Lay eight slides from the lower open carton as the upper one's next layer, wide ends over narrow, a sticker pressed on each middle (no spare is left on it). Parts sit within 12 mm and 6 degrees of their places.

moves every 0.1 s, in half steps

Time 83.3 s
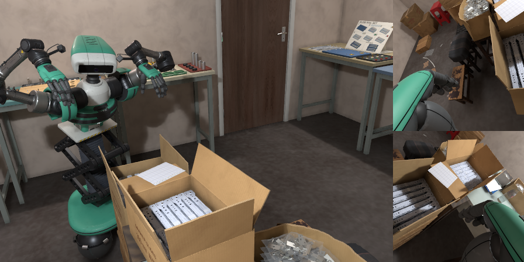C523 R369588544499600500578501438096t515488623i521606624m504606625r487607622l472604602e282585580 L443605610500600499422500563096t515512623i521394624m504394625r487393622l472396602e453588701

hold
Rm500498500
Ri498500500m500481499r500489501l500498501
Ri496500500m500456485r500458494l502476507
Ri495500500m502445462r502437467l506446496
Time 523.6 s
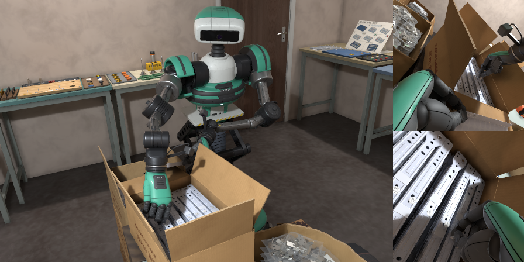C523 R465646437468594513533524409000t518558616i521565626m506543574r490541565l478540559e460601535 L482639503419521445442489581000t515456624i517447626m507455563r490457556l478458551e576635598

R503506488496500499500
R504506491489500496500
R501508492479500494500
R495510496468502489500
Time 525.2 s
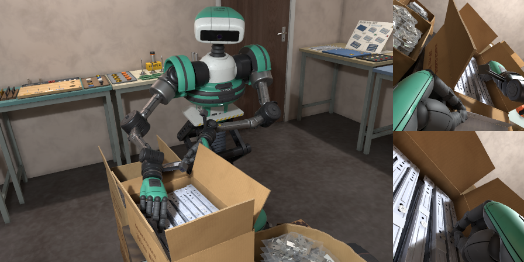C523 R466651433491586450530455416000t518558616i521565626m506543574r490541565l478540559e431623556 L482639503419520445442489581000t515456624i517447626m507455563r490457556l478458551e576635598

hold
Ri500497499
hold
Rt500499501
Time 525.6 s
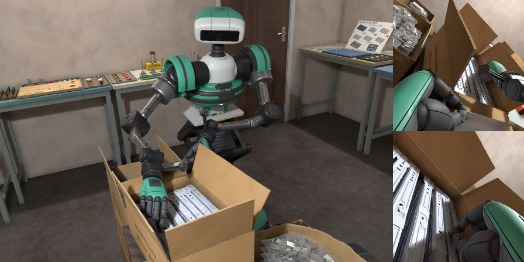C523 R466651433491586450530455416000t518555617i521564626m506543574r490541565l478540559e431623556 L482639503419520445442489581000t515456624i517447626m507455563r490457556l478458551e576635598

hold
hold
Rt500498502
hold
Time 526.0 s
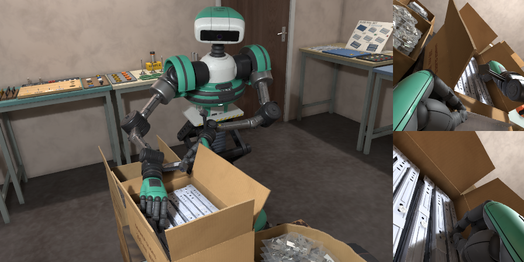C523 R466651433491586450530455416000t518555617i521564626m506543574r490541565l478540559e431623556 L482639503419520445442489581000t515456624i517447626m507455563r490457556l478458551e576635598

hold
hold
hold
R500502500t500497501
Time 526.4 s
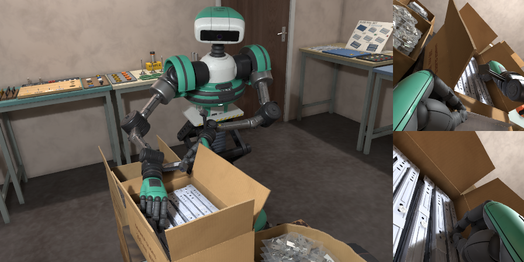C523 R466651433491586450530455416000t518555618i521564626m506543574r490541565l478540559e431623556 L482639503419520445442489581000t515456624i517447626m507455563r490457556l478458551e576635598

hold
R500504500
Rt500497502e496494499
hold
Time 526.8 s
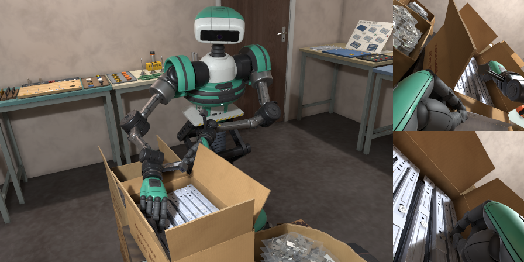C523 R466651433491586450530454416000t518555618i521564626m506543574r490541565l478540559e431623556 L482639504419520445442489581000t515456624i517447626m507455563r490457556l478458551e576635598

hold
Rt500496502
Rt500494503
Rt500493503
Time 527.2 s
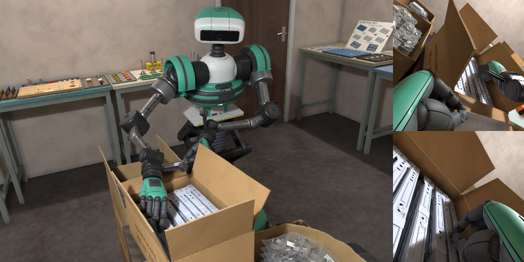C523 R466651433491586450530454416000t518555618i521564626m506543574r490541565l478540559e431622556 L482639503419520445442489581000t515456624i517447626m507455563r490457556l478458551e576635598

R500506500t500492503
Rt500491504
Rt501492503
hold
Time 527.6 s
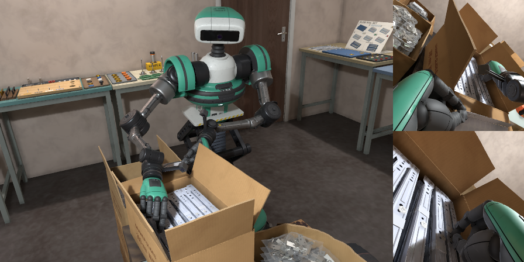C523 R466651433491586450530454416000t518554618i521564626m506543574r490541565l478540559e431622556 L482639504419520445442489581000t515456624i517447626m507455563r490457556l478458551e576635598

hold
Rt502494503i500502500
Rt502496502i499502500 Lt503476488i505527486
Rt503498501
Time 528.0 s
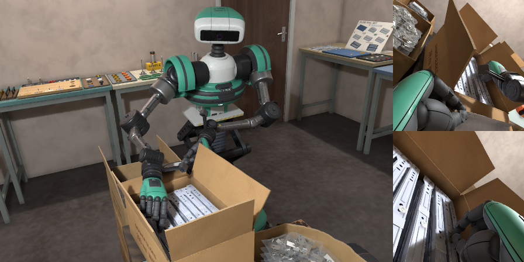C523 R466651433491586450530454416000t519554618i520565626m506543574r490541565l478540559e431622556 L482639504419520445442489581000t515456624i517447626m507455563r490457556l478458551e576635598

Rt502499501i499503500
Rt502501500i500503500
Rt502502500
Rt501501500i500504500
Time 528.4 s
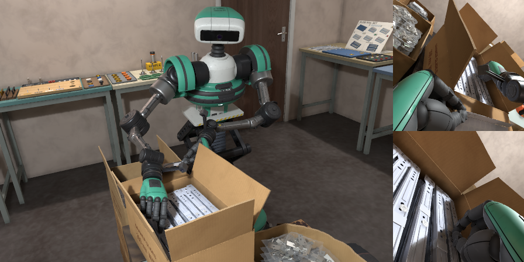C523 R466651433491586450530455416000t521557617i520569626m506543574r490541565l478540559e431622556 L482639503419520445442489581000t515456624i517447626m507455563r490457556l478458551e576635598

Rt500499501
Rt498496502i501504500
Rt497494503i501504501
Rt496492503i501505500
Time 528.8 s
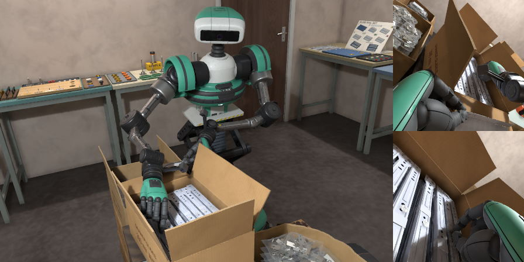C523 R466651433491586450530455416000t520557617i521574626m506543574r490541565l478540559e431622556 L483639503419520445442489581000t515456624i517447626m507455563r490457556l478458551e576635598

Rt496492503i500504500
Rt496492503i500503500
Ri500504500
Rt497494502i500504500
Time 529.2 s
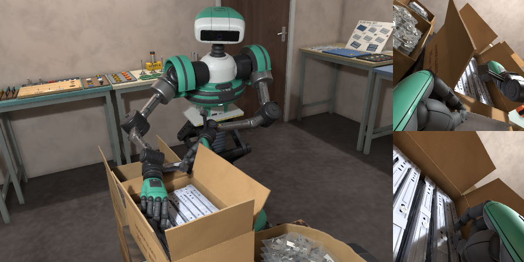C523 R466651433491586450530455416000t518554617i521579626m506543574r490541565l478540559e431622556 L483639503419520445442489581000t515456624i517447626m507455563r490457556l478458551e576635598

Rt497496502i500504500
R498500499t498498502
R499498497t499500501
Rt499501501
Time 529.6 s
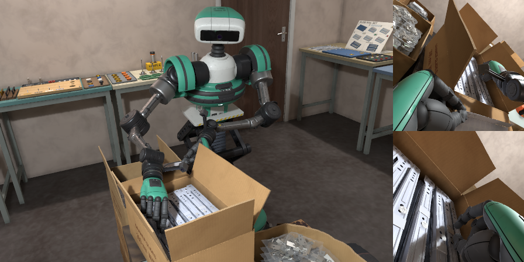C523 R466651433491586450530455416000t517555618i521581626m506543574r490541565l478540559e431622556 L482639503419520445442489581000t515456624i517447626m507455563r490457556l478458551e576635598

R499502497t499500501
R501506498t499499502
R500508500t499495503
R500508500t499492503
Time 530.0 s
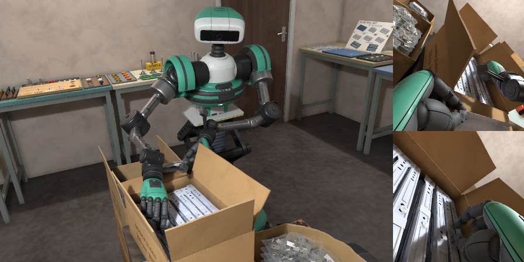C523 R466651433491586450530454416000t516557618i521581626m506543574r490541565l478540559e431623556 L482639504419520445442489581000t515456624i517447626m507455563r490457556l478458551e576635598

R500510500t501494502
hold
Rt502493502
Rt502491504
